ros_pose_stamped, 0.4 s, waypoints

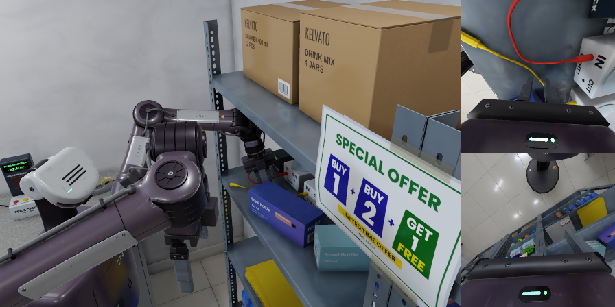R 361 -101 1575, 0 0 -100, 0 100 0, 110. L 447 551 1288, 26 -12 -96, 93 28 22, 24. Base. Camera 505 -536 2012, -14 87 -48, 99 13 -6
right_pose: {position: {x: 0.3609, y: -0.1005, z: 1.5750}, orientation: {x: 0.000, y: -1.000, z: 0.001, w: 0.000}}
right_gripper: {position: 0.1100}
left_pose: {position: {x: 0.4465, y: 0.5514, z: 1.2875}, orientation: {x: 0.599, y: 0.788, z: 0.029, w: 0.143}}
left_gripper: {position: 0.0235}
base: {forward: 0.0000, left: 0.0000, turn_left: 0.000}

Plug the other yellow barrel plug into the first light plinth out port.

right_pose: {position: {x: 0.3622, y: -0.1012, z: 1.5746}, orientation: {x: 0.000, y: -1.000, z: 0.001, w: 0.001}}
left_pose: {position: {x: 0.3981, y: 0.5591, z: 1.2836}, orientation: {x: 0.849, y: 0.528, z: 0.018, w: 0.023}}
